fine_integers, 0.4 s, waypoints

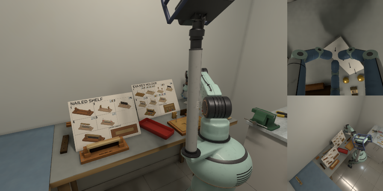R 596 -351 50, 0 1 -100, -70 -72 -1, 15, tips 0 -16 132, 13 8 133, -13 8 132. Base. Camera -523 680 634, 84 -41 -35, -44 -90 0
59579,-35140,5046,-29043,11781,18,1496,0,-1552,13246,1312,796,13264,-1340,793,13250,0,0,0

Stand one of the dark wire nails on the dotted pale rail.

59566,-35099,959,-29043,11779,-1,1521,0,-1609,13165,1334,829,13275,-1311,783,13261,2,-10,0
